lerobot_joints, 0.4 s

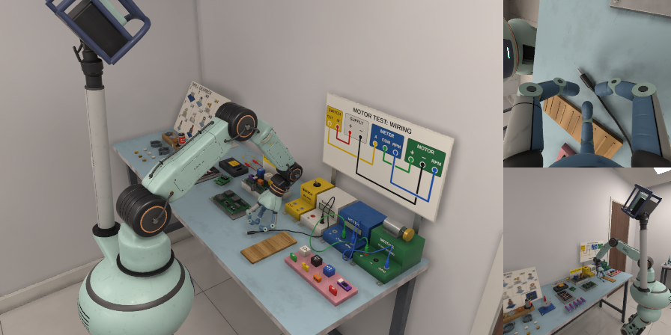R joints -6 51 87 9 68 12, 417 87 33, -53 11 -84, 82 -17 -54, 27, tips 0 -21 133, 18 11 133, -18 11 133. Torso joints 299. Base. Camera -311 -998 998, 48 73 -48, 83 -56 -2
{"j1.pos": -5.9, "j2.pos": 50.5, "j3.pos": 86.7, "j4.pos": 9.4, "j5.pos": 68.2, "j6.pos": 11.7, "grip.pos": 19, "thumb_x.pos": 0.0, "thumb_y.pos": -21.2, "thumb_z.pos": 133.0, "index_x.pos": 18.3, "index_y.pos": 10.6, "index_z.pos": 132.8, "middle_x.pos": -18.5, "middle_y.pos": 11.0, "middle_z.pos": 132.6, "t1.pos": 298.6, "forward.pos": 0.0, "left.pos": 0.0, "turn_left.pos": 0.0}

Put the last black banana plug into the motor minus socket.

{"j1.pos": -5.6, "j2.pos": 50.5, "j3.pos": 87.6, "j4.pos": 9.9, "j5.pos": 67.2, "j6.pos": 11.8, "grip.pos": 19, "thumb_x.pos": 0.0, "thumb_y.pos": -21.1, "thumb_z.pos": 133.0, "index_x.pos": 18.2, "index_y.pos": 10.5, "index_z.pos": 132.9, "middle_x.pos": -19.0, "middle_y.pos": 11.1, "middle_z.pos": 132.5, "t1.pos": 298.6, "forward.pos": 0.0, "left.pos": 0.2, "turn_left.pos": 0.0}
